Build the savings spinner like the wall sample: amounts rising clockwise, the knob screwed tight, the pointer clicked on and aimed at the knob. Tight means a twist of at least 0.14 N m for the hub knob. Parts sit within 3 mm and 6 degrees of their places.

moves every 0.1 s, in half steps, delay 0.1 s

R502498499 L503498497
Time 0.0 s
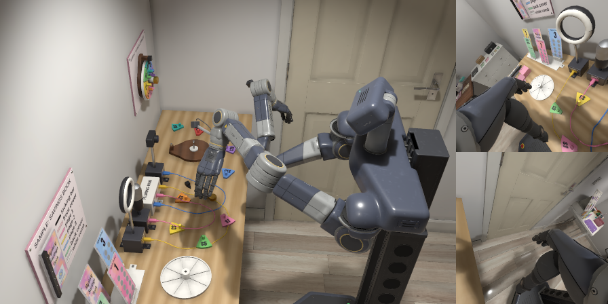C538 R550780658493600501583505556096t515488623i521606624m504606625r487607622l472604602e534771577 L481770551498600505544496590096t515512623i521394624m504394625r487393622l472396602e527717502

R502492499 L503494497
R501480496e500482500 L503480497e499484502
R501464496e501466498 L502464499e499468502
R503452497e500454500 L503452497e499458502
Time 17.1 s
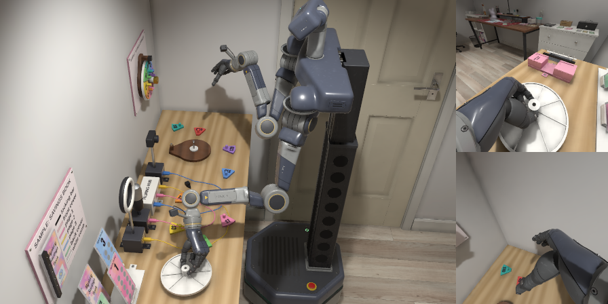C538 R485762723436577500500500600096t515488623i521606624m504606625r487607622l472604602e541780648 L463824504457579457430500571008t512469624i515434625m507456569r490460561l479460555e543792554

L505410543498534499500e528506497
L503442573500534500500m500500497r500499497l500499498e527516514
L501470596500534500500e530520529
L500488608500536500500e531522537
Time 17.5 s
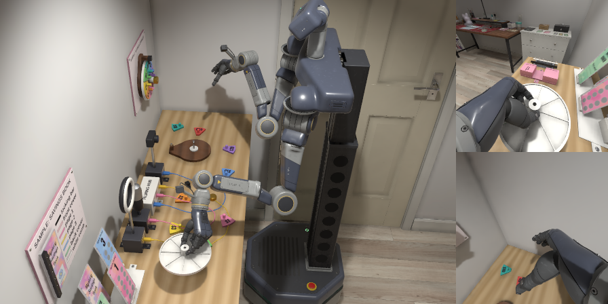C538 R486762723436577500500500600096t515488623i521606624m504606625r487607622l472604602e541780648 L464808511449579467446500584009t515469624i515435625m507456566r490460559l479460553e550793554

L500492608500536500500m500499498r500499499l500499498e530522541
L502494608499534502500e528520543
L503494606499534502500e527518540
L501494606500536500500r499499499e525516540
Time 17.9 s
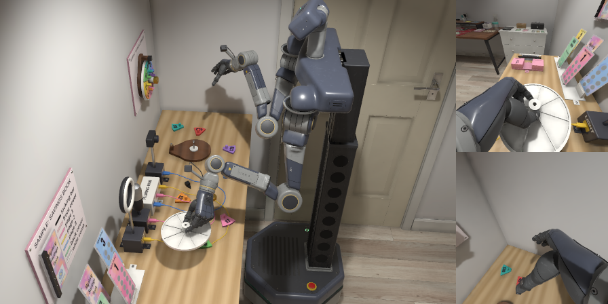C538 R486762724436577500500500600096t515488623i521606624m504606625r487607622l472604602e542780648 L464805537441579484474500596009t515470624i515435625m507456563r490459557l478458551e557798563

L501494606500536500500e520512541
L500496608502536501500e520510541
L500494608502536501500e517508538
L500494608500536500500e512506532
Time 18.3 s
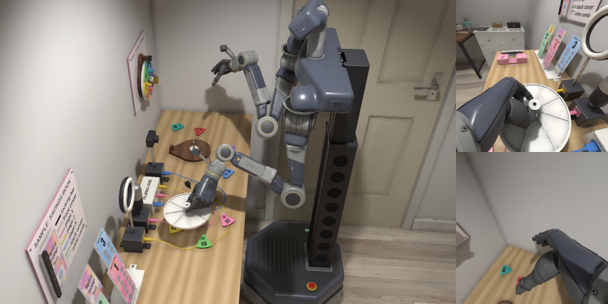C538 R486762724436577500500500600096t515488623i521606624m504606625r487607622l472604602e542780648 L463805561439579500500500600009t515470624i515435625m507455563r490458556l478458551e562801572

L501494606500534500500e508504523
L501496606500534500500e501502511
L501496606500536500500e491500495
L500494608502536501500e477498484
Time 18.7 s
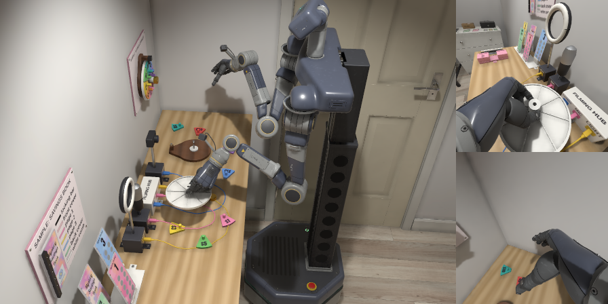C538 R486762724436577500500500600096t515488623i521606624m504606625r487607622l472604602e542780648 L463804585442580516526500596009t515470624i515435625m507455563r490458556l478458551e564802577

L500494608502536501500e463494476
L499494605500536500500e453492473
L499494605500536500500e442490476
L498494607502536501500e435486481
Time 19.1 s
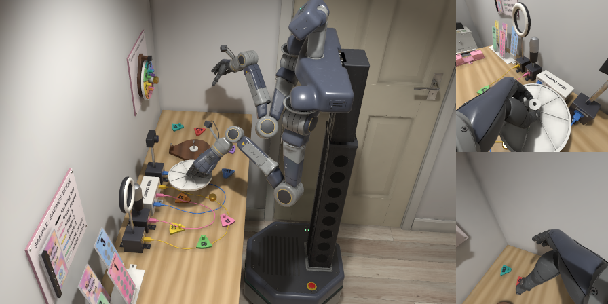C538 R486762724436577500500500600096t515488623i521606624m504606625r487607622l472604602e542780648 L463803609448580531551500586009t515470624i515435625m507455563r490458556l478458551e557801573

L498494607502534501500e431484488
L499492605502534501500e430480498
L499494605500536500500e431478504
L498494607500536500500e429476512
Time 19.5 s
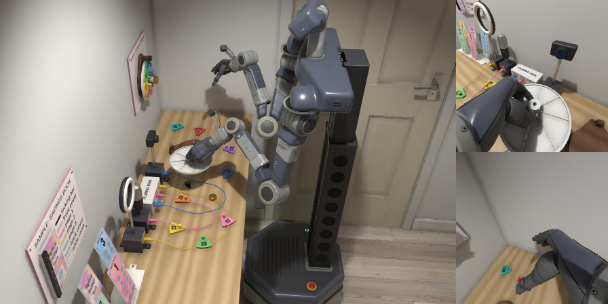C538 R485762724436577500500500600096t515488623i521606624m504606625r487607622l472604602e542780648 L463802633458579544572499570009t515470624i515435625m507455563r490458556l478458551e542797570

L498494607502536501500e431474519
L498494607502536501500t504468486r500499500e434472524
L498494607500536500500e436470531
L498498607500536500500e441470536
